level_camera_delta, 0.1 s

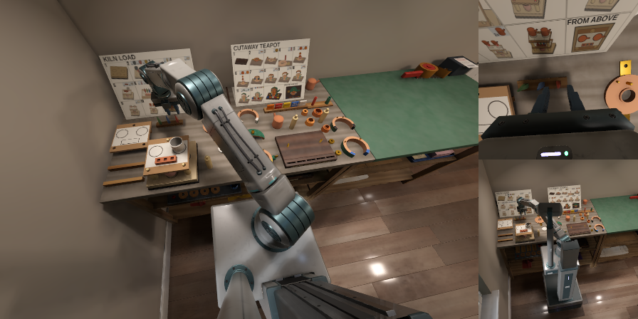R -334 569 625, -3 99 17, 99 0 17, 35. Base. Camera 1493, 0 86 52, 100 0 0

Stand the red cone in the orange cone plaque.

R499506500500500500500 B500500500
